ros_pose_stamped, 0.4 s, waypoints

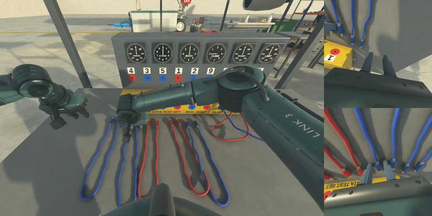R 500 120 15, 42 6 -91, -14 99 0, 31. L 463 315 119, 41 7 -91, -16 99 0, 28. Base. Head 0 40. Camera 114 0 443, 77 0 -64, 0 -100 0
right_pose: {position: {x: 0.5004, y: 0.1195, z: 0.0151}, orientation: {x: -0.070, y: 0.974, z: 0.015, w: 0.217}}
right_gripper: {position: 0.0305}
left_pose: {position: {x: 0.4626, y: 0.3149, z: 0.1188}, orientation: {x: -0.078, y: 0.974, z: 0.017, w: 0.214}}
left_gripper: {position: 0.0282}
base: {forward: 0.0000, left: 0.0000, turn_left: 0.000}
head: {pan: 0.001, tilt: 0.691}

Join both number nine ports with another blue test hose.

right_pose: {position: {x: 0.5002, y: 0.1204, z: 0.0140}, orientation: {x: -0.070, y: 0.974, z: 0.015, w: 0.216}}
right_gripper: {position: 0.0015}
left_pose: {position: {x: 0.4627, y: 0.3145, z: 0.1186}, orientation: {x: -0.078, y: 0.974, z: 0.017, w: 0.214}}
base: {forward: 0.0000, left: 0.0004, turn_left: 0.000}
head: {pan: 0.000, tilt: 0.690}
